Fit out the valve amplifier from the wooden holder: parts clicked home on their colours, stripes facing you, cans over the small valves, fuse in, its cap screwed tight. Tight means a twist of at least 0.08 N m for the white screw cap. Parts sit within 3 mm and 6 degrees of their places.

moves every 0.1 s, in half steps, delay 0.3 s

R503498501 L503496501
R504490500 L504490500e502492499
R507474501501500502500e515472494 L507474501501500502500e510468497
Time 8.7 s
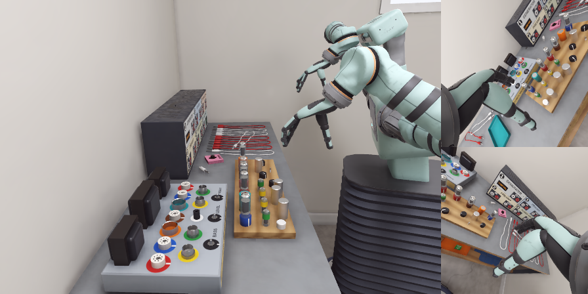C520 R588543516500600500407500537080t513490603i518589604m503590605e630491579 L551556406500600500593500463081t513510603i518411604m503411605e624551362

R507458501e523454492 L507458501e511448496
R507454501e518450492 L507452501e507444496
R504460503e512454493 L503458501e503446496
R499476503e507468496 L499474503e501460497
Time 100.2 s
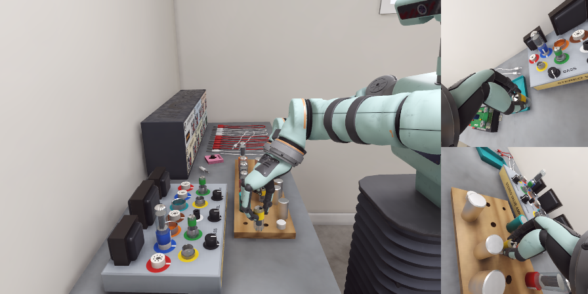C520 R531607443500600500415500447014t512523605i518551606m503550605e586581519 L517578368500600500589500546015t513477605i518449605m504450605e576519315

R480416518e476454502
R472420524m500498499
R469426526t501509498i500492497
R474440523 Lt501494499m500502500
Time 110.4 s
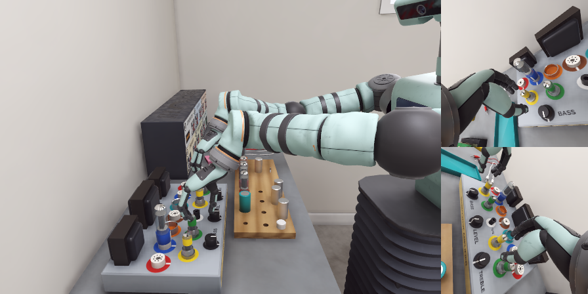C520 R492584435499600500419499441043t513512605i518568605m504569606e566560494 L490583381499600500593501536041t513487604i518434605m504434605e562529334

R574488567501482497500 L586486548501526497500e508478493
R574486567501482497500 L587486550500526500500e504480500
R575486568501482497500 L586486548500524500500
R574488567499482498500 L576488542501520497500
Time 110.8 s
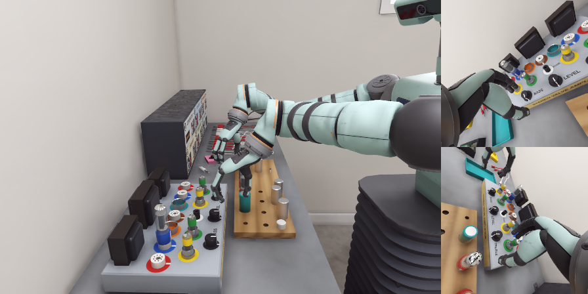C520 R507581450499600500428499431052t513507605i518571605m503572606e574565513 L508580392499600500598501518046t513490604i518432606m503432605e565525329

R571488566499482498500 L557490532501516497500
R562490557501484497500 L536494519499512498500
R548490542501488497500 L516496507
R532492525501492497500
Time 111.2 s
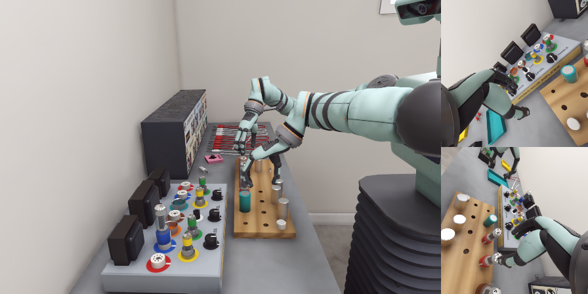C520 R523579465499600499437499422052t513507605i518571605m503572606e586565529 L526578402499600500600501500046t513490604i518432606m503432605e566521330

hold
hold
R502498499500500500500
hold
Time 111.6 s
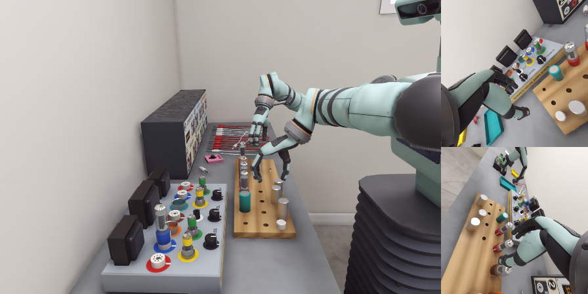C520 R533577475500600499445499417052t513507605i518571605m503572606e595563539 L530577405500600500600500495046t513490604i518432606m503432605e566520331

hold
hold
hold
R499498498
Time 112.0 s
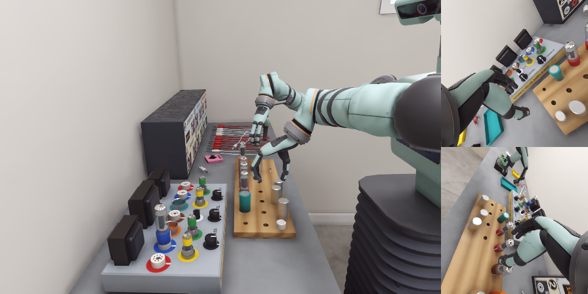C520 R534577475500600499445499416052t513507605i518571605m503572606e595563539 L530577405500600500600500495046t513490604i518432606m503432605e566520331

hold
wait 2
L503498498 B504498500
B515494500
B528488499
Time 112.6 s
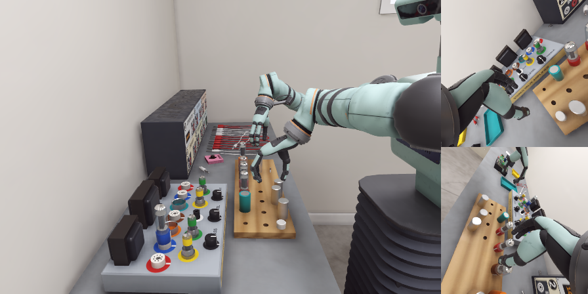C520 R533578475500600499445500416052t513507605i518571605m503572606e595563539 L530577405500600500600500495046t513490604i518432606m503432605e566520331

B538484499
B540484499
B533487499
B520492500
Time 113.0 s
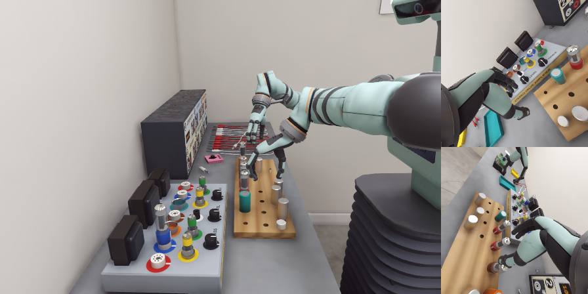C520 R529577477499600500445500416052t513507605i518571605m503572606e589563542 L526577407499600500600501495046t513490604i518432606m503432605e559521334

hold
hold
hold
hold
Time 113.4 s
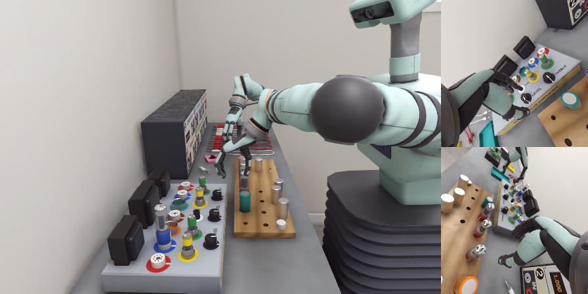C520 R511579486501600499445500417052t513507605i518571605m503572606e576563549 L508579416501600499600499495046t513490604i518432606m503432605e545520340

hold
hold
hold
hold
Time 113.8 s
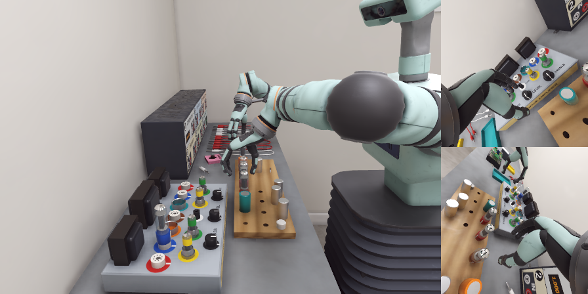C520 R515577484500600499445499417052t513507605i518571605m503572606e576563548 L512577414499600500600501495046t513490604i518432606m503432605e546520340

L507494496
hold
R506508499 L502502512
R517530497 L508508539500498500500
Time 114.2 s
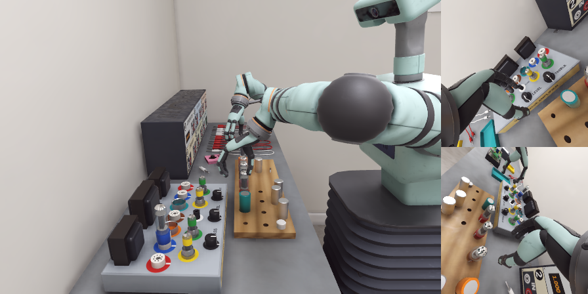C520 R513578485500600499445500417052t513507605i518571605m503572606e576563548 L510578415500600500600500495046t513490604i518432606m503432605e546520340

R528544496 L515514565500494500500
R531546499501500502500 L522520586500494500500
R525534500 L526522596500494500500
L524522597501494502500
